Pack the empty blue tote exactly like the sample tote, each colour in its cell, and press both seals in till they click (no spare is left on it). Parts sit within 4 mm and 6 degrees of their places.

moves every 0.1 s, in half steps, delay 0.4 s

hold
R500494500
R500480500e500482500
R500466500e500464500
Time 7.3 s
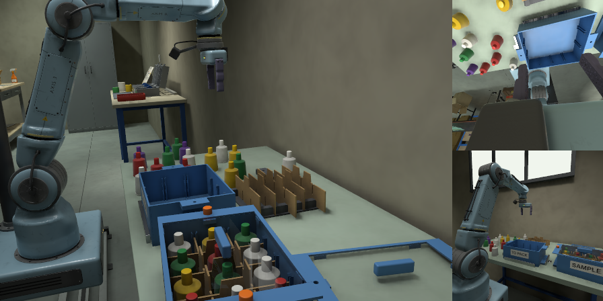C514 R493523501499600501530501404072e415476478

R500460500e500456500
R500468500e500462500
R500480500e500478500
hold
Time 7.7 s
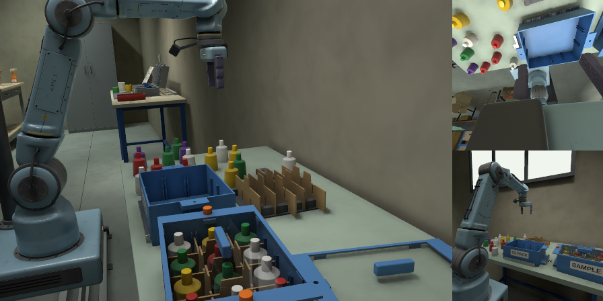C514 R493521501499600501530501405072e415475478

R500500500
hold
hold
R512514496500510500460
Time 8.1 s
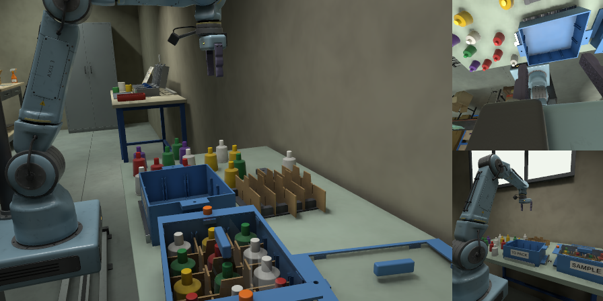C514 R493514501499600501530501404072e415467478

R524532492500524500460
R540554485500540500460
R552570481500552500460
R560580477500560500471
R562582475500562500500
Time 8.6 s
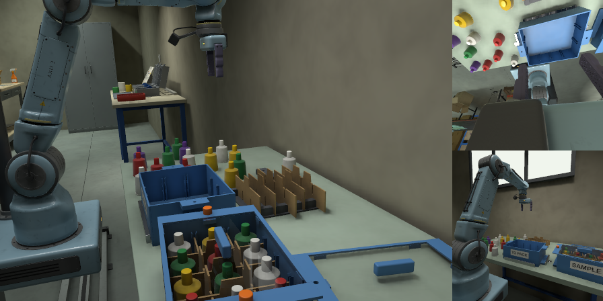C514 R494515501500600501527501404069e416468478

R562582475500562498500
R564582475500562498500
R562582477500562500500
R560582477500562500500
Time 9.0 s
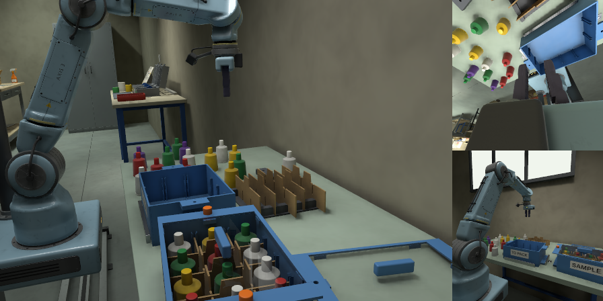C514 R505529497499600501490501400017e425472480

R562584477500564498500
R562582477500562498500
R560580477500560498500
R554572479500556500500
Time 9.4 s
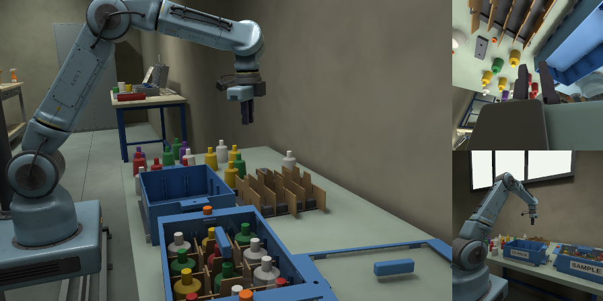C514 R518547492499600501446500416016e439479482

R542554483500542500500
R528536490500526498500
R512516494500514498500
hold
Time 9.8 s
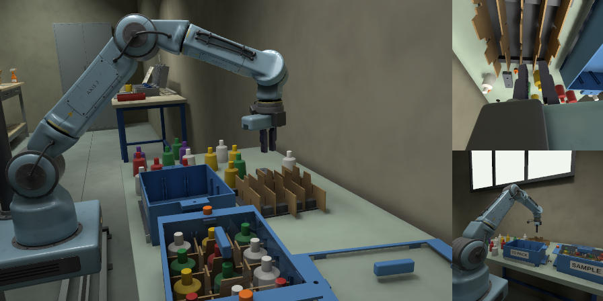C514 R530563487500600501417500444016e453491485

R500500500
hold
R498504500
R494520500
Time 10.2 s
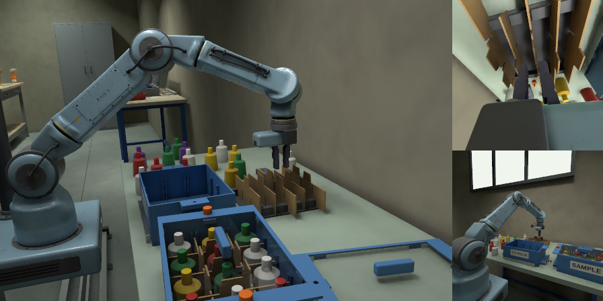C514 R538574484500600500404500471016e460498486

R490538500
R492552500
R496556500
R494546500
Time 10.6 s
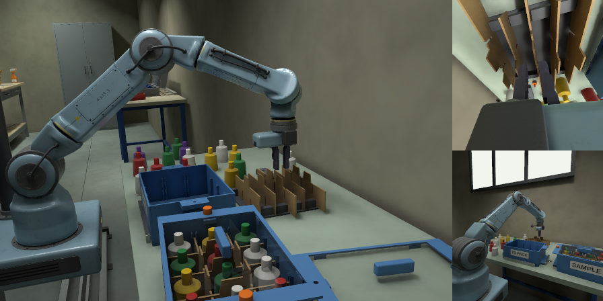C514 R538575484500600500404501471016e460498486

R490528498
R494510498
hold
R500500500
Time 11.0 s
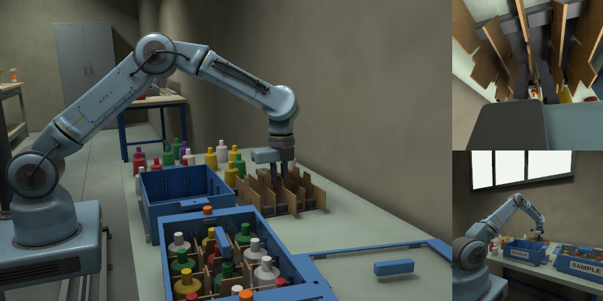C514 R536586484500600500404500471016e462500486

R500500500498500500484
R500500500
hold
hold
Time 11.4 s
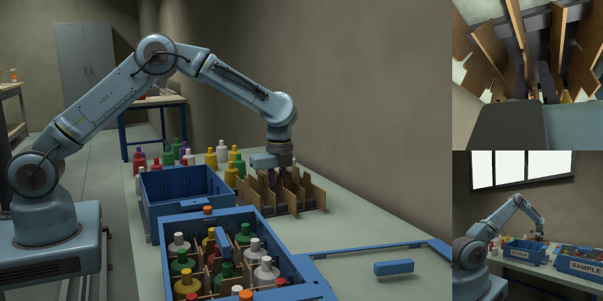C514 R535588484500600500404500471016e462501486

hold
hold
hold
hold
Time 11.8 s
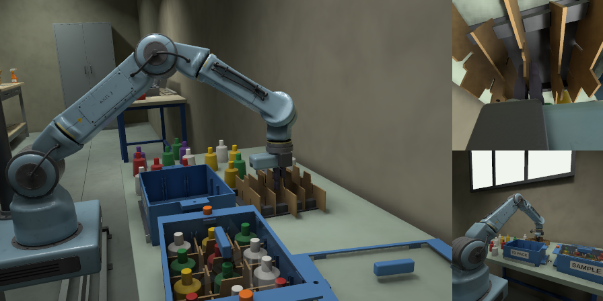C514 R535588484500600500404500471003e462501487

R500480500
R500458500
R494432498
R486416494
R466412489502500502500
